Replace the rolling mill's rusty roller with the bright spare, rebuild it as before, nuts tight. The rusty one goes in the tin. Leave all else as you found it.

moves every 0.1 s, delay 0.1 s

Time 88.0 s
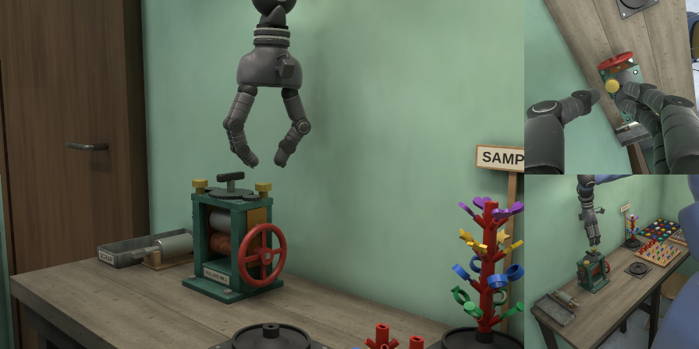C508 R503529484494600498405494470031t500473676i515526678m485526678e492422376

hold
hold
hold
R498513500500501500500
R498526500
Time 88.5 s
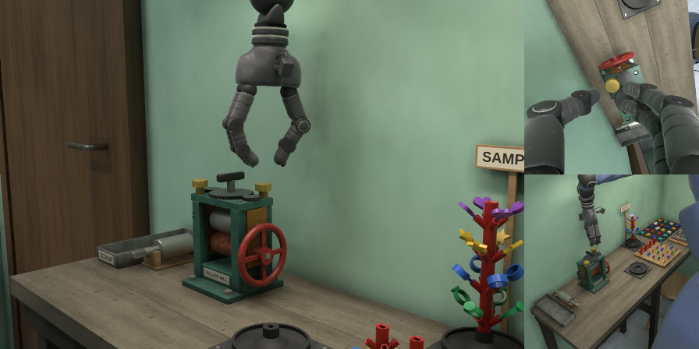C508 R503528484495600498405495469031t500473676i515526678m485526678e491422375

R499527501
R498519501t500503500i500497500m500497500
R497509500t500511500i500489500m500489500
Rt500507498i500495499m500495499
Rt500501500i500499500m500499500
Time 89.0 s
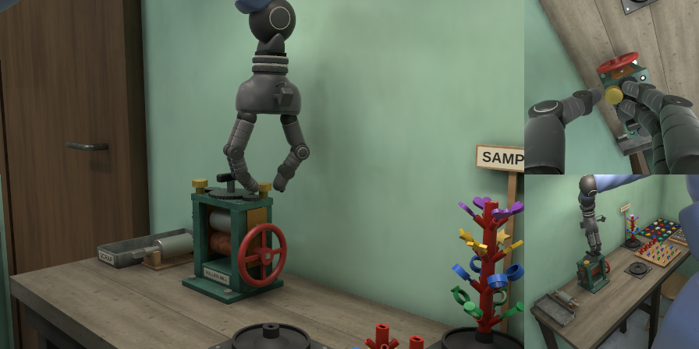C508 R503540484495600498405495470019t500479676i515521678m485520678e497428376

Rt500503499i500497499m500498499
Rt500517494i500487496m500487496
Rt500528487i500478491m500478491
Rt500532483i500475489m500476489
R499498501500499500500m500477490
